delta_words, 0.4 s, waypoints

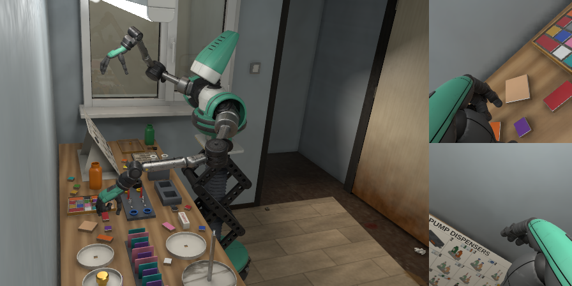R -478 411 1946, 0 100 0, -95 0 -33, 96, tips 15 -12 123, 21 106 124, 4 106 125, -13 107 122, -28 104 102. L -353 848 1319, 1 100 1, 97 -1 24, 35, tips 15 -12 125, 15 -81 126, 6 -44 75, -10 -40 66, -21 -39 59. Base. Camera 933, 3 36 93, 100 -9 0

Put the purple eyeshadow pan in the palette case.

R right 1 tipaway 0t500500500 L down 4 cw 1 close 12t500494500i500506499m500500500r500500499l500500500
